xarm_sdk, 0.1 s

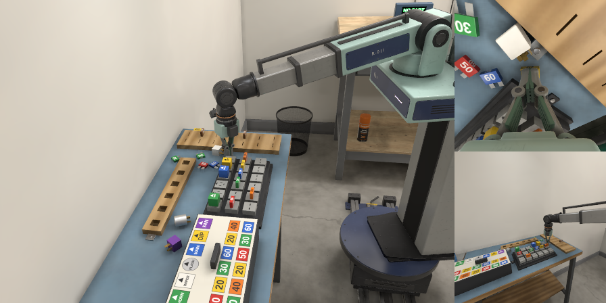R 711 119 843, 0 0 -100, -86 -51 0, 0. Base. Camera 709 1254 1588, 0 -84 -54, -100 3 -6
arm.set_servo_cartesian([710.9, 119.0, 842.8, -179.8, 0.0, -59.4])
arm.set_gripper_position(0)
base.move(0.0, 0.0, 0.0)

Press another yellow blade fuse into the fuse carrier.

arm.set_servo_cartesian([711.1, 118.0, 846.8, -179.8, 0.0, -59.9])
arm.set_gripper_position(283)
